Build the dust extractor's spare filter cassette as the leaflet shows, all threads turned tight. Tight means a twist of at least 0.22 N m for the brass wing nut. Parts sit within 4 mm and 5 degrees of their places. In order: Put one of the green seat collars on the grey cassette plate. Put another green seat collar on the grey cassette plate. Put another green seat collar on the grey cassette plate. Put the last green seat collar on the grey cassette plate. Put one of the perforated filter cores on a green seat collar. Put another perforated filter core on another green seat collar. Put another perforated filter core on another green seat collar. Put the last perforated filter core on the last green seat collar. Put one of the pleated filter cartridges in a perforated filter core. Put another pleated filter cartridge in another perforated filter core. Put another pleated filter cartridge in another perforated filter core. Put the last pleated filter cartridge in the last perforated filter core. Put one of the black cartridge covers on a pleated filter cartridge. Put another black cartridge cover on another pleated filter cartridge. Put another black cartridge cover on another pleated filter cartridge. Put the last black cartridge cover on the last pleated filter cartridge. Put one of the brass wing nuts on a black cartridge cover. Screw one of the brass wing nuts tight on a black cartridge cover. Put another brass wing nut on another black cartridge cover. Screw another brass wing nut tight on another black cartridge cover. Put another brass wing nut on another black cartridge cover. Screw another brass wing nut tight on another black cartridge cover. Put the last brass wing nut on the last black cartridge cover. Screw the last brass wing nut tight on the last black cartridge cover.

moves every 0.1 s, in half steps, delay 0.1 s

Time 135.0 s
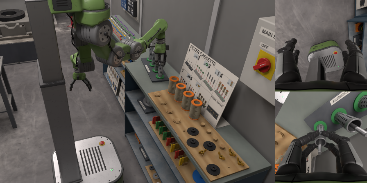C534 R538688600510599496533500594024t519478647i518519647m482520647r482480647e487636540 L393762634500600500600500499126t518574647i518426647m482426647r482574647e421673567

R498494496t500483499r500481499
R500476498
R500458498i500503500
R501434490500502500500m500501500
R505420478500504500500
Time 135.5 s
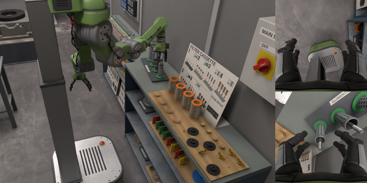C534 R538683600510599496533500594074t518455647i518545647m482545647r482455646e488633540 L393762634500600500600500499126t518574647i518426647m482426647r482574647e421673567

R515428451500510502500
R525450422500516502500
R532478400500522504500
R533496392500524504500
R535508392500526504500e504508440 Le500500498
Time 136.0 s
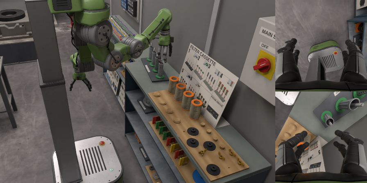C534 R543670583508600497545499589074t518455647i518545647m482545647r482455646e489632529 L393762634500600500600500499126t518574647i518426647m482426647r482574647e421673567

R535510392500528504500e504508442
R533512392498528504500e504506444 Le500502500
R533510392500528502500e505506446
R533512392500528502500e505506448
R535512392500528502500e507508451
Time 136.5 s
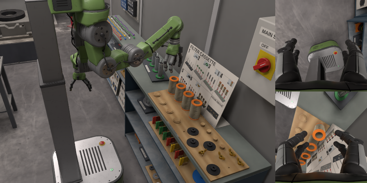C534 R552672556505600497565499576074t518455647i518545647m482545647r482455646e489634514 L393762634500600500600500499126t518574647i518426647m482426647r482574647e421673567

R535512392500526504500e509510453
R533510394502526502500e511508455
R533510394502528502500e511508457
R533512394500528502500e513508459
R531512394500526502500e514506461
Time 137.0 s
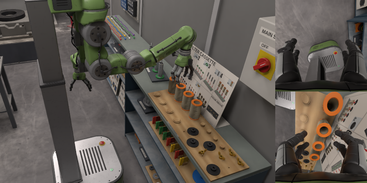C534 R561675529502600498582500558074t518455647i518545647m482545647r482455646e492636502 L393762634500600500600500499126t518574647i518426647m482426647r482574647e421673567

R533510394502526502500e516502461
R533510394502526500500
R532510398502524500500
R528508408500516500500
R523506424500510500500
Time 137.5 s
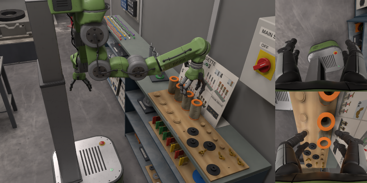C534 R569678504500600500592500540074t518455647i518545647m482545647r482455646e496637494 L393762634500600500600500499126t518574647i518426647m482426647r482574647e421674567

R517504447
R508502467
R501500486
R500498496
hold
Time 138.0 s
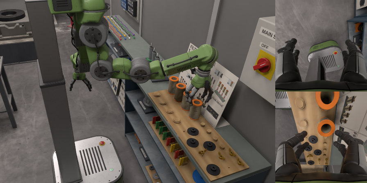C534 R573680491500600500593500536074t518455647i518545647m482545647r482455646e499637489 L393762634500600500600500499126t518574647i518426647m482426647r482574647e421674567

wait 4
R498498502
hold
hold
hold
B500502500
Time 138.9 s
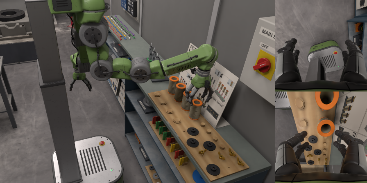C534 R573680492500600500593500536074t518455647i518545647m482545647r482455646e499637489 L393762634500600500600500499126t518574647i518426647m482426647r482574647e421674567

B499509500
B499520500
B498532500
B497542500
B497550500
